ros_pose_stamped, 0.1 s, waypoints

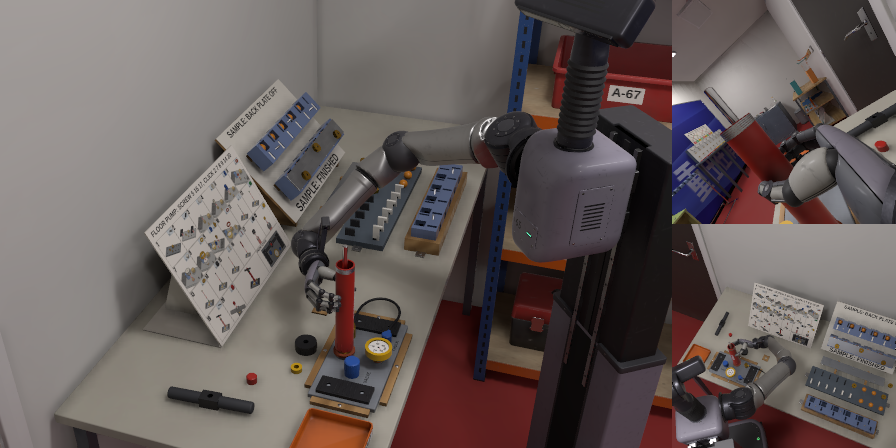R 436 -131 168, -57 82 -5, 82 57 -1, 33, tips 12 12 105, 18 58 105, 3 58 105, -11 59 102. Base. Camera 814 1074 1126, -25 -81 -53, -96 29 0
pose: {position: {x: 0.4355, y: -0.1312, z: 0.1680}, orientation: {x: -0.342, y: -0.639, z: -0.317, w: 0.612}}
gripper: {position: 0.0334}
thumb: {thumb_x: 0.0122, thumb_y: 0.0122, thumb_z: 0.1045}
index: {index_x: 0.0179, index_y: 0.0581, index_z: 0.1050}
middle: {middle_x: 0.0030, middle_y: 0.0583, middle_z: 0.1055}
ring: {ring_x: -0.0111, ring_y: 0.0589, ring_z: 0.1024}
base: {forward: 0.0000, left: 0.0000, turn_left: 0.000}

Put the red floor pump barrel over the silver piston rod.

pose: {position: {x: 0.4351, y: -0.1312, z: 0.1678}, orientation: {x: -0.346, y: -0.637, z: -0.321, w: 0.610}}
gripper: {position: 0.0357}
thumb: {thumb_x: 0.0124, thumb_y: 0.0104, thumb_z: 0.1047}
index: {index_x: 0.0180, index_y: 0.0598, index_z: 0.1052}
middle: {middle_x: 0.0030, middle_y: 0.0599, middle_z: 0.1055}
ring: {ring_x: -0.0111, ring_y: 0.0609, ring_z: 0.1024}
base: {forward: 0.0002, left: 0.0001, turn_left: 0.000}
